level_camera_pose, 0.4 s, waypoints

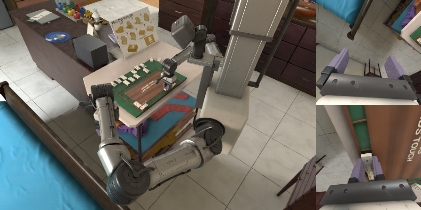R 99 970 1114, 0 100 0, -75 0 66, 23. L -179 707 565, 0 100 0, 32 0 95, 94. Base. Camera 1010, 2 72 70, 100 -3 0
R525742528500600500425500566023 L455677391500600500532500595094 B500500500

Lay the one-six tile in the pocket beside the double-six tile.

R525745528500600500425500566018 B500499500
